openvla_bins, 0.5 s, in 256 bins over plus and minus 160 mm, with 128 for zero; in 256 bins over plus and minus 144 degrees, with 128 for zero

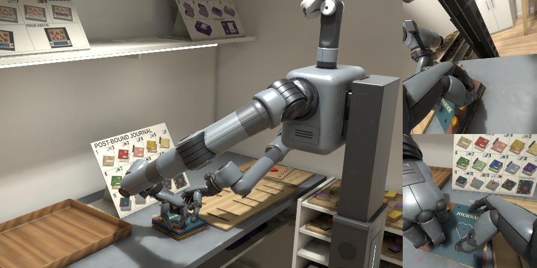R -58 290 1763, -39 91 -13, -66 -18 73, 55, tips 20 -2 123, 28 94 125, 6 44 74, -13 41 65. L -93 311 1679, 2 96 27, -99 7 -15, 10, tips 21 -35 123, 25 -58 122, 6 -63 123, -13 -40 61. Base. Camera 806, 3 -96 -27

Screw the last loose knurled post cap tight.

128 128 128 128 128 128 139 128 128 128 128 128 128 128 128 128 128 128 128 129 130 130 129 75 114 29 127 122 126 128 127 128 128 128 128 128 128 131 128 128 128
